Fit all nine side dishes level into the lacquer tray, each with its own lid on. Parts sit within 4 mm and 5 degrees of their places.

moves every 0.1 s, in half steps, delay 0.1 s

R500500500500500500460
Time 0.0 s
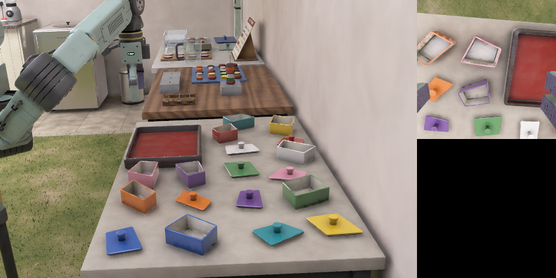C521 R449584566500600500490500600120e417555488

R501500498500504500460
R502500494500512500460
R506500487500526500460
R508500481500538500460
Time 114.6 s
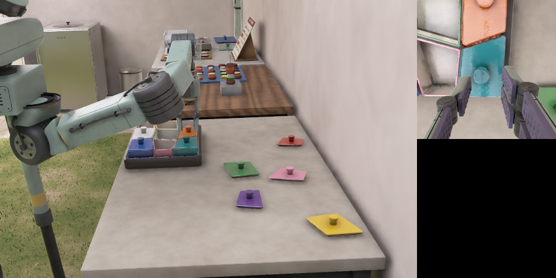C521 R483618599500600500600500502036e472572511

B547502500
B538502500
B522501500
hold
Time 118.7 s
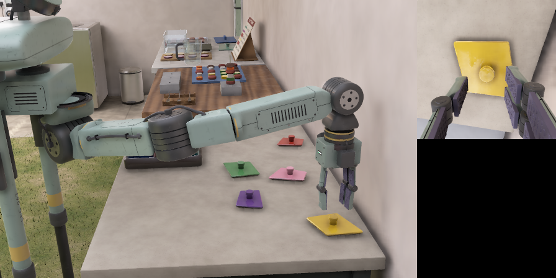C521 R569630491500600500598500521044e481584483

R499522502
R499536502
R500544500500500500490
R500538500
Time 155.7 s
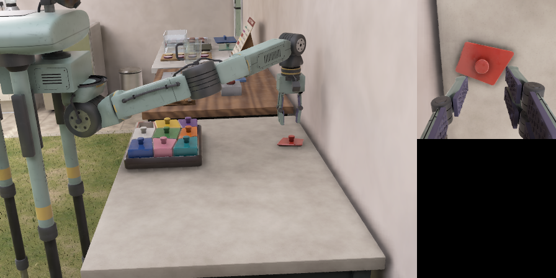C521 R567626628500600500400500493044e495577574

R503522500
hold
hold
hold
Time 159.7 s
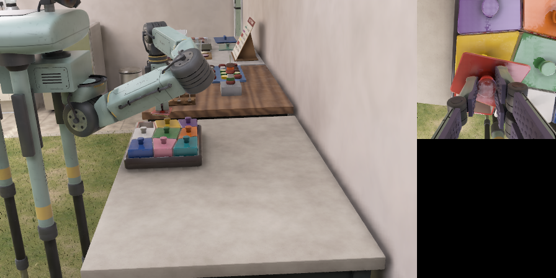C521 R454614646501600500520500402020e489568562

R429534511500464503500
R458534507500480503500
R481530505
R496520502
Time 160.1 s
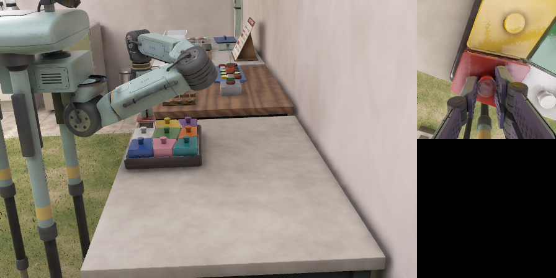C521 R442621648500600500540500408020e491568573

R500508500500498500500
R500500500
hold
R500500500
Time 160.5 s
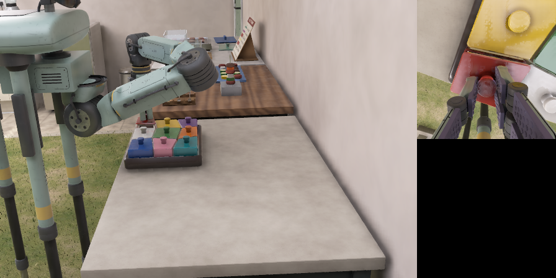C521 R442623648500600500541500409020e492569573

R500506500
R502514501
R502520501
R500518500
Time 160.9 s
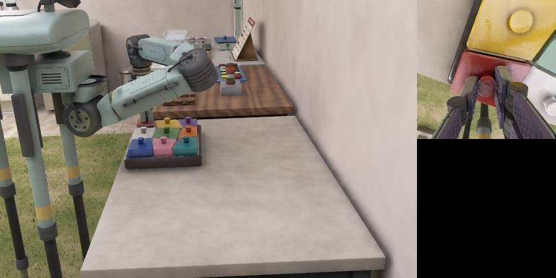C521 R442625648500600500541500409020e492570573

hold
R500504500500500500516
R500500500
hold
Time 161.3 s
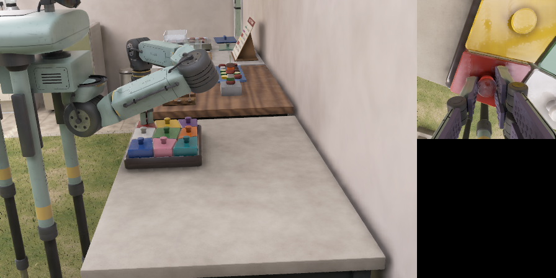C521 R442627648500600500541500409021e492571573

hold
hold
hold
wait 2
R500490500e503504500
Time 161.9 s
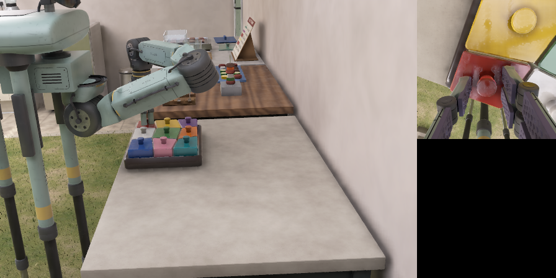C521 R442627648500600500541500409036e492571573

R500476500500500500540
R500458500500500500540
R500442500500500500540
R500424500500500500540
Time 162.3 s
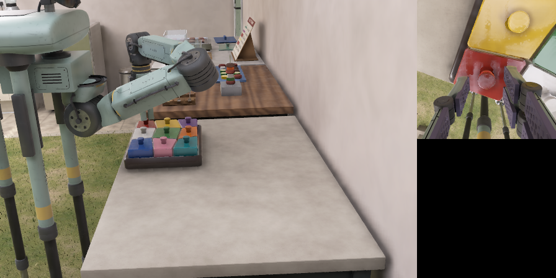C521 R442621648500600500541500409044e492570573

R500414500500500500540e486470501
R500416500500500500540e488472505
R500430500500500500540e489476507
R502452501500500500540
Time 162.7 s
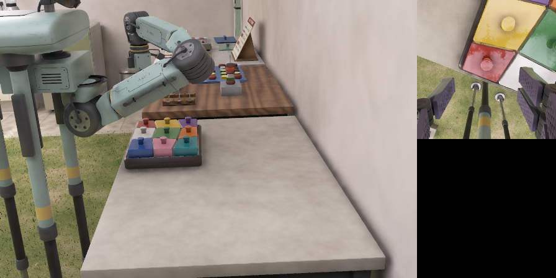C521 R442604648500600501541501409078e489564573

R500468500500500500538
R500484500
hold
hold
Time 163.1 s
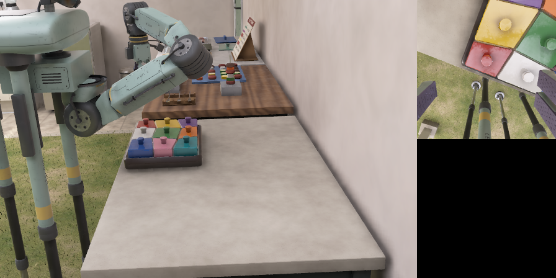C521 R442598648500600501541501409113e488561574

hold
hold
hold
hold
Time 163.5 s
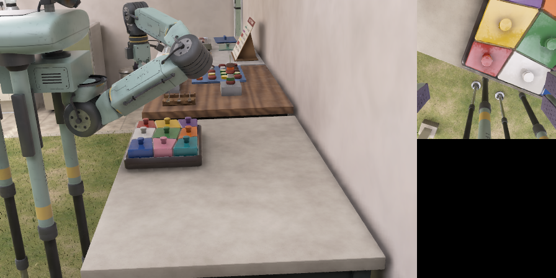C521 R442598648500600501541500409120e488561574

hold
hold
hold
hold
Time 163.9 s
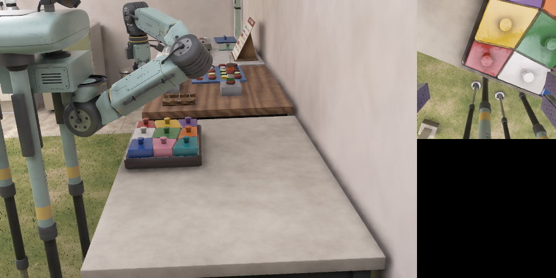C521 R442598648500600501541501409120e488561574

done
